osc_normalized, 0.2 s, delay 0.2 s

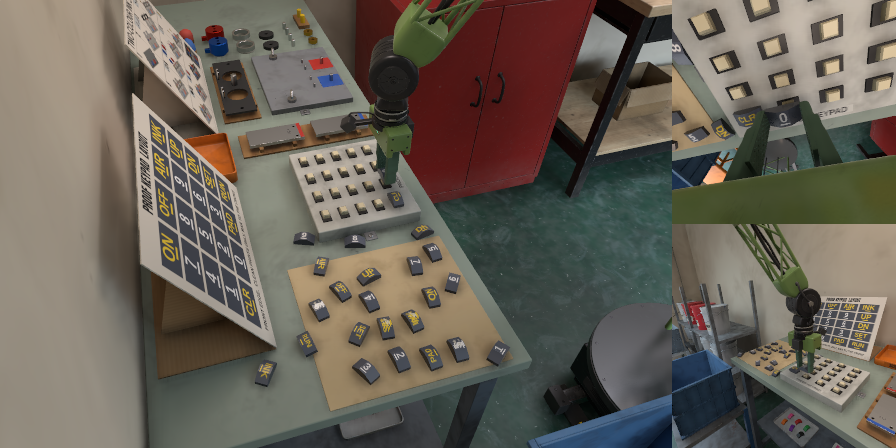R 862 -165 910, 0 0 -100, 19 -98 0, 40. Base. Camera 1039 675 1613, -6 -71 -70, -100 9 0

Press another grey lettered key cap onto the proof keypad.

[0.000, 0.003, -0.001, 0.000, 0.000, 0.000, 0.43, 0.000, 0.000, 0.000]
